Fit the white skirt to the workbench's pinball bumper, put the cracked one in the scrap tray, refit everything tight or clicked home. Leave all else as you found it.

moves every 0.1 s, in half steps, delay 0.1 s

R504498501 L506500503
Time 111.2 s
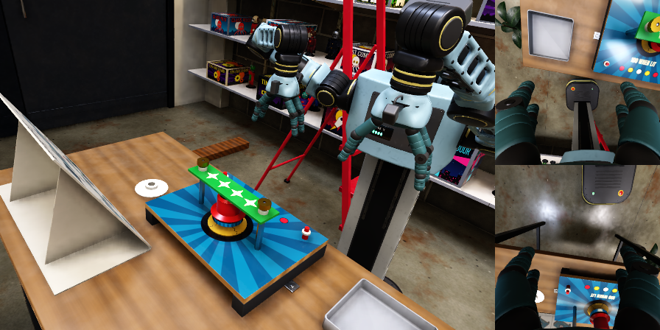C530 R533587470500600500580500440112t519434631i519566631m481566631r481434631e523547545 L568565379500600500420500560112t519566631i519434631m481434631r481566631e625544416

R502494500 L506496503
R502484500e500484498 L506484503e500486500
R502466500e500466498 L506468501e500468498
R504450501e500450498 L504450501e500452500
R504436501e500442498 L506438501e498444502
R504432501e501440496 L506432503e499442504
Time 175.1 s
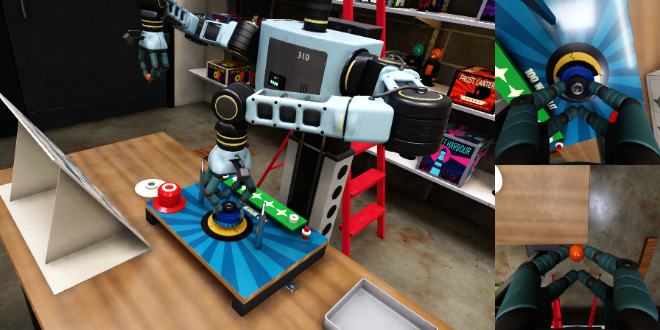C530 R438577521500600500433500574016t518483631i519515630m481506628r481494628e466550586 L501607402501600500409501458027t519521630i519478630m481495626r481505626e573543377

L486498484500350502500
L491498481500350500500e496494501
L495500479500350500500
Ri499484494 L501500480500350500500
Ri499484494 L505498480500358500500t499483494i499526489m500511494r500489494
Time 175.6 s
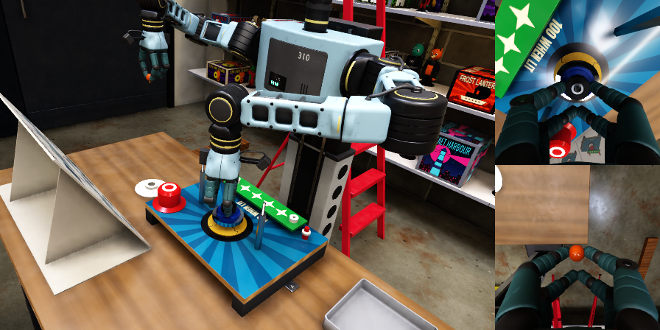C530 R438577521500600500433500574016t518483631i519515630m481506628r481494628e466550586 L499607398500600500498500400027t519521631i519478630m481495626r481505626e572543377

Ri499484493 L504498486500398500500t500494498i500509497m500504498r500496498
Ri499484493 Lt500501500i500499500m500499500r500501500
Ri499484493 L500500498500482502500t500503500i500497500m500497500r500503500
Ri499484493 Lt500504500i500495500m500495500r500505500
Ri499484493 Lt500507500i500491500m500484503r500516503
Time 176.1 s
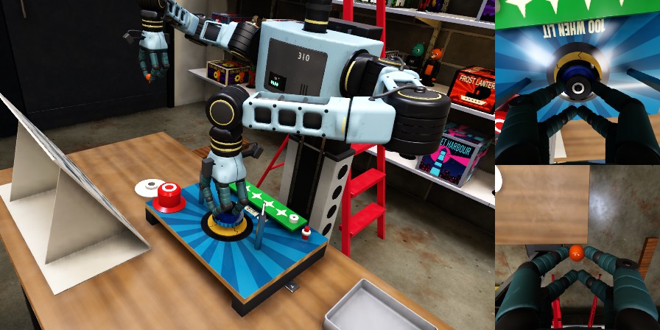C530 R438577521500600500433500574016t518483631i519515631m481506628r481494628e466551586 L499607395501600500560500420032t519524631i519477630m481493626r481507626e573543377

Ri498484493 L502500500500508500500t500507500i500494500m500483504r500517504
Ri498484493 L499498506500546500500t500503500i500498501m500485504r500515504
Ri498484493 L496498514500590500500t500499500m500490502r500510502
Ri498484493 L497498520500622500500m500494501r500506501
Ri498484493 L499500522500636500500e490496503
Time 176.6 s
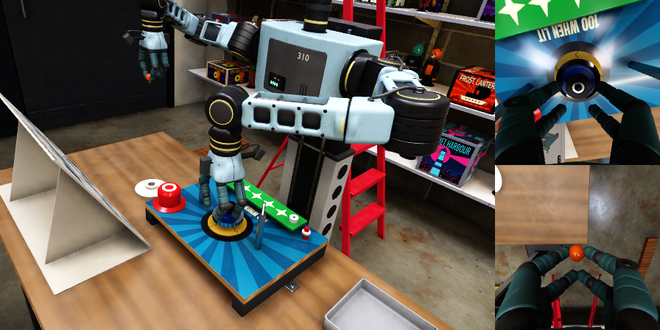C530 R438577521500600500433500574016t518483631i519515630m481506628r481494628e466551586 L499607396500600500542500409044t519531631i519470631m481475630r481525630e573544377

Ri498484493 L505500523500638500500
Ri498484493 L509500521500640500500
Ri498484493 L513498520500638500500
Ri498484493 L516498516500638500500
Ri498484493 L518498513500638500500
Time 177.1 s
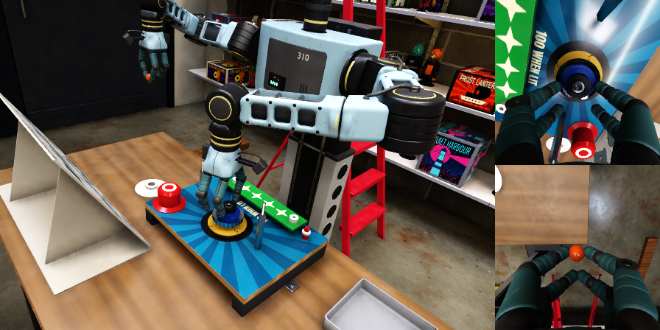C530 R438577521500600500433500574016t518483631i519515630m481506628r481494628e466551586 L499607401501600500445500417042t519529631i519471631m481472631r481528631e572544377

Ri498484493 L523500511500640500500e517496496
Ri498484493 L524500505500640500500
Ri498484493 L526500502500640500500
Ri498484493 L525500497502638500500
Ri498484493 L523500493502638500500
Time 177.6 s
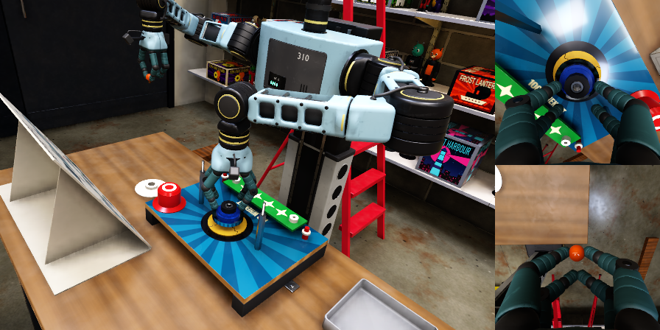C530 R438577521500600500433500574016t518483631i519515630m481506628r481494628e466551586 L503607403500600499400500505042t519529631i519471631m481472631r481528631e575543377

Ri498484493 L522500489500638500500
Ri498484493 L518498484500638500500e516496498
Ri498484493 L515498482500640500500e516492498
Ri498484493 L511498479500640500500
Ri498484493 L507500479500640500500
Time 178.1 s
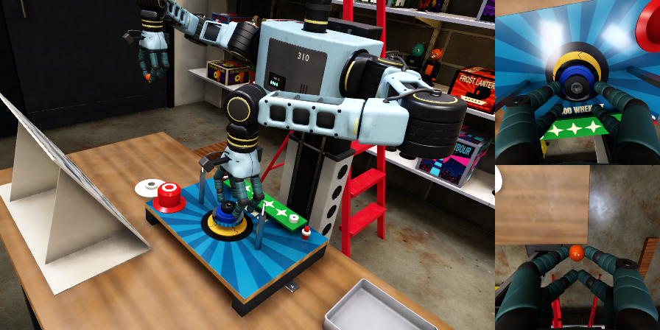C530 R438577521500600500433500574016t518483631i519515630m481506628r481494628e466550586 L507607400500600500453500588042t519529631i519471631m481472631r481528631e579543376

Ri497484493 L503500478500638500500
Ri497484493 L497500479500638500500
Ri497484493 L493500479500638500500
Rt501510497i497484493 L488498482500640500500e490500501
Ri497484493 L486498486500640500500e486494502
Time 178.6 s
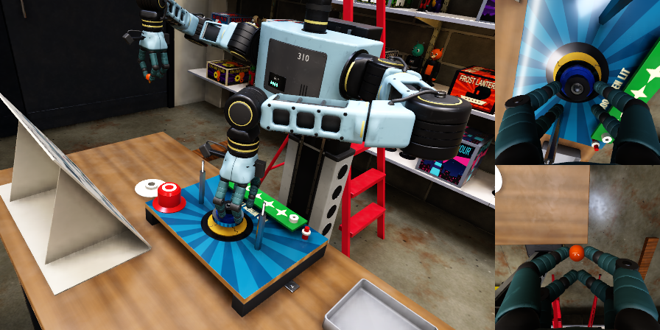C530 R438577521500600500433500574016t518483631i519515630m481506628r481494628e466551586 L507607396500600500551500586042t519529631i519471631m481472631r481528631e581544376

Ri497484493 L483498490500640500500
Ri497484493 L483500494500632500500t499494500i500506499m500505500r500495500
Ri497484493 L488498496500592500500t499488500i500512499m500511500r500489500
Ri497484493 L496500499500548500500t500488500i500512500m500511501r500489501
Ri497484493 L500500500t500499499i500503499m500502499r500498499
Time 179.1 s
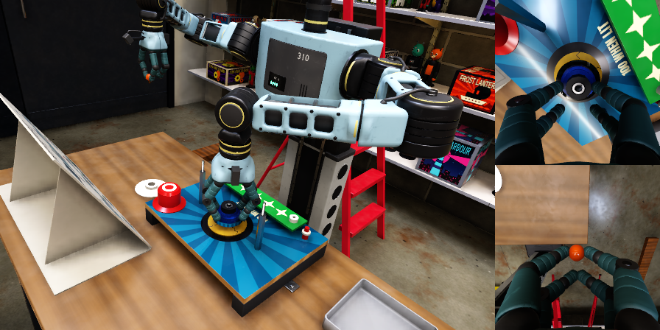C530 R438577521500600500433500574016t519483631i519515630m481506628r481494628e466551586 L503607394501600500600499506033t518525631i519476631m481475631r481525631e577544376

Ri497484493 Lt500492496i500514494m500511495r500489495
Ri497484493 Lt500484492i500527487m500522489r500478489
Ri498484493 Lt500479491i500531485m500526487r500474487
Ri498484493 Lt500480492i500529486m500517491r500483491
Ri498484493 L504498501500492502500t500477491i500532485m500514493r500486493
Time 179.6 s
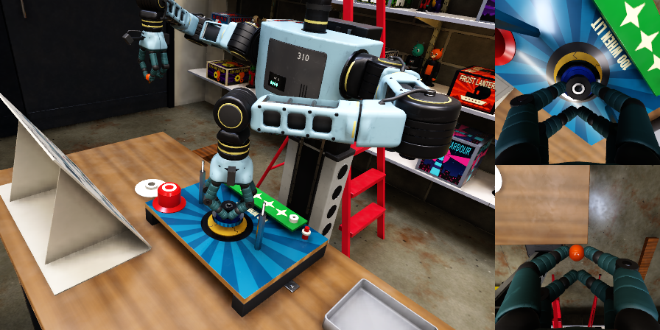C530 R438577521500600500433500574016t519483631i519515630m481506628r481494628e466551586 L503607394501600500600499500027t519523630i519479630m481494624r481506624e577544376

Ri498484493 L510498501500454502500t500477492
Ri498484493 L518498504500410500500
Ri498484493 L521498507500376500500
Ri498484493 L521498511500364500500e514498498
Ri498484493 L518498515500362500500e510494499
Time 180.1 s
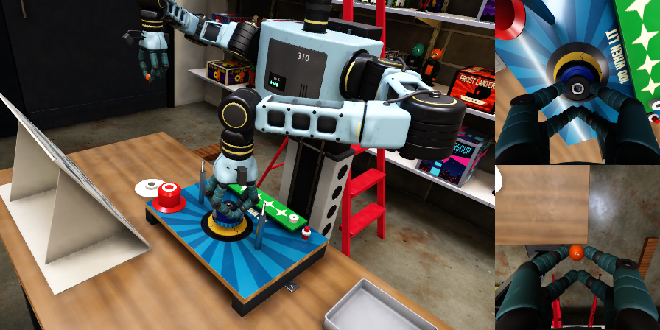C530 R438577521500600500433500574016t519483631i519515630m481506628r481494628e466551586 L505607394500600500592500540027t519522630i519479630m481495625r481505625e579544376

Ri498484493 L516498518500360500500e508492499
Ri498484493 L511498520500360500500
Ri498484493 L507498523500360500500
Ri498484493 L503498523500360500500
Ri498484494 L499498522502360500500
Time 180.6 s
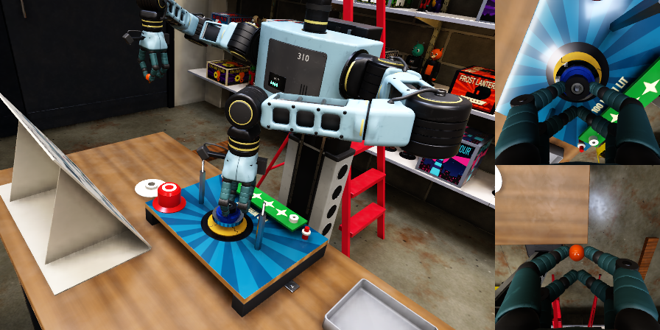C530 R438577521500600500433500574016t519483631i519515630m481506628r481494628e466551586 L508607398500600500513500599027t519521630i519478631m481495625r481505625e581544376

Ri498484494 L495498522502360500500
Rt499510497i498484493 L491498521500362502500t500479492i500534483e479496503
Ri498484493 L488498516500362500500e479492503
Ri498484493 L484498514500362500500
Ri498484493 L483498510500360500500
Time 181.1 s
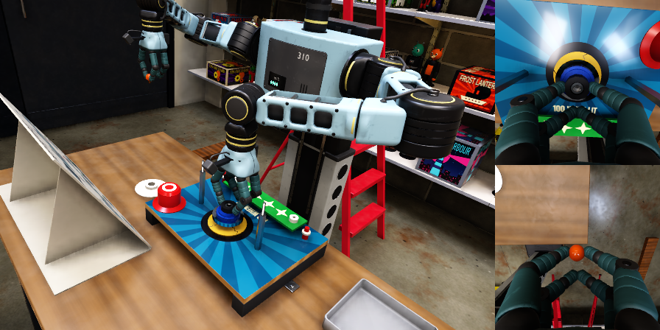C530 R438577521500600500433500574016t519483631i519515631m481506628r481494628e466550586 L506607402500600500422500562027t519521630i519478631m481495625r481505625e578543376

Ri498484493 L481498505500360502500
Ri498484493 L480498501500360502500
Ri498484493 L480498497500360502500
Ri498484493 L481498493500360500500
Ri498484493 L483498490500362500500e483498504
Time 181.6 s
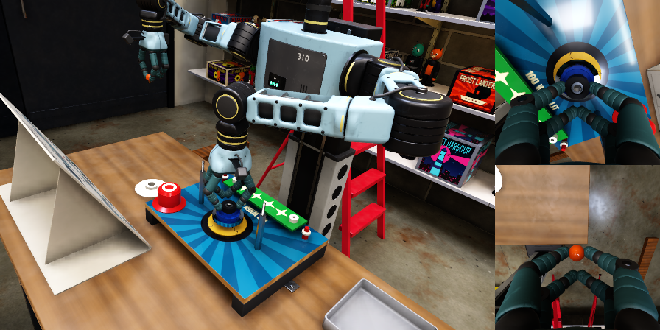C530 R438577521500600500433500574016t518483631i519515630m481506628r481494628e466551586 L502607402500600500407500464027t519521630i519478631m481495625r481505625e573544377

Ri498484493 L488498486500362500500e490494503
Ri498485493 L490498483498360500500
Ri498485494 L495498481498360500500
Ri498485494 L499498480498360500500
Ri498485494 L503498480500360502500
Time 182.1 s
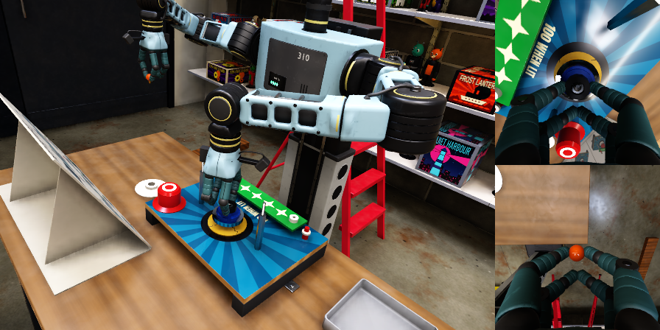C530 R438577521500600500433500574016t518483631i519515630m481506628r481494628e466551586 L499607399501600500483500402027t519521630i519479631m481495625r481505625e571543377

Ri498485494 L507498481500368502500t500484495i500526489m500510495r500490495
Ri498485494 L506498487500406502500t500494498i500509497m500504498r500496498
Ri498485494 L503500494500450500500t500501500i500499500m500499500r500501500
Ri498485494 Lt500503500i500497500m500497500r500503500
Ri498485494 Lt500504500i500495500m500495500r500505500
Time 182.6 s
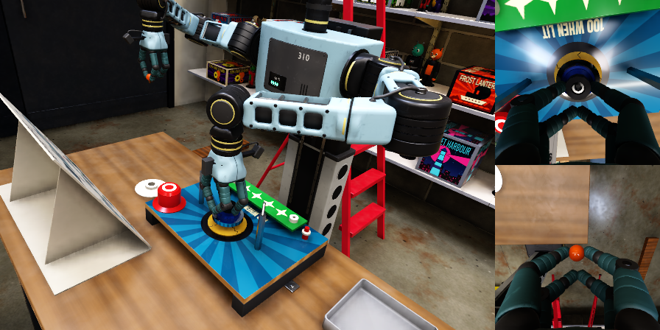C530 R438577521500600500433500574016t518483631i519515630m481506628r481494628e466550586 L499606395500600500560500420029t519524631i519478631m481494626r481506626e573544377

Ri498485494 Lt500507500i500492500m500485503r500515503
Ri498485494 L502498500500508500500t500507500i500495500m500483504r500517504
Ri498485494 L501498506500546500500t500502500m500485504r500515504e496492501
Ri498485494 L498498514500590500500t500499500m500490503r500510503
Ri498485494 L497500520500624502500m500494502r500506502
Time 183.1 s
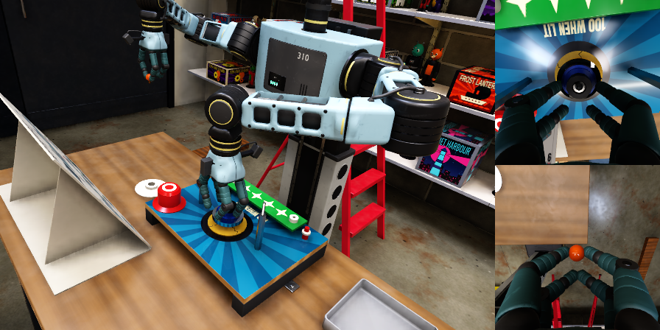C530 R438577521500600500433500574016t518483631i519515630m481506628r481494628e466551586 L499606396500600500555500417044t519532631i519471631m481478629r481522629e573544377

Ri498485494 L499498522500636502500
Ri498485494 L503500521500638500500t500499500
Ri497485494 L509498521500638500500
R504498501i497485494 L513500520500640500500m500499500r500501500e500498500
Ri497485494 L518500517500640500500e506494499
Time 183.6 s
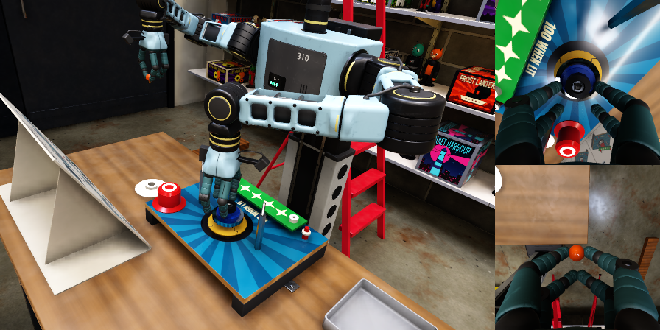C530 R438577521500600500433500574016t518483631i519515630m481506628r481494628e466551586 L499606400500600500463500407042t519529631i519471631m481472631r481528631e571544377

Ri497485494 L520500513500640500500
Ri497485494 L523500509500638500500
Ri497485494 L523498507500638500500
Ri497485494 L524498501500638500500
Ri497485494 L525498497500638500500
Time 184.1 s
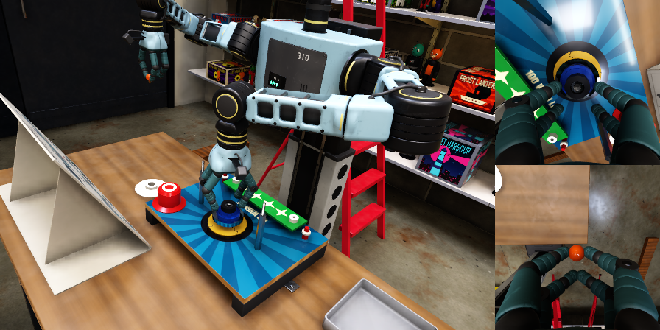C530 R438577521500600500433500574016t518483631i519515630m481506628r481494628e466551586 L502606403500600500401500484042t519529631i519471631m481471631r481529631e574543377

Ri497485494 L523500493500638500500
Ri497485494 L522500489500640500500e521500497
Ri497485494 L518500484500640500500e516496498
Ri497485494 L515500482500640500500e516494498
Ri497485494 L511500479500638500500
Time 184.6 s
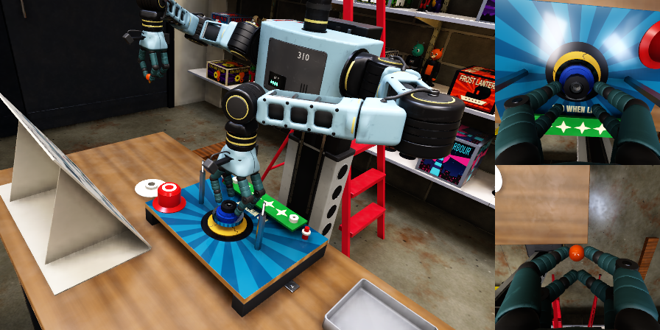C530 R438577521500600500433500574016t518483631i519515630m481506628r481494628e466550586 L507606401500600500436500577042t519529631i519471631m481471631r481529631e579544376

Ri497485494 L507498479500638500500
Ri497485494 L503498478500638500500
Ri497485494 L499500480500640500500
Ri497485494 L493500479500640500500
Ri497485494 L488500482500640500500e486498502
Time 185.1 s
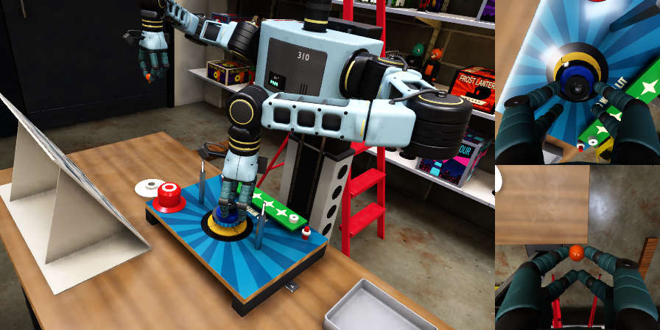C530 R438577521500600500433500574016t518483631i519515630m481506628r481494628e466550586 L507606397500600500532500595042t519529631i519471631m481471631r481529631e581544376

Rt501510496i497485494 L486498486500638500500e486494502
Ri497485494 L483498490500638500500
Ri497485494 L483498494500632500500t500495500i500505500m500506500r500494500
Ri497485494 L488498496500594500500t500489500i500511500m500512500r500488500
Ri497485494 Lt500489500i500512500m500512500r500488500
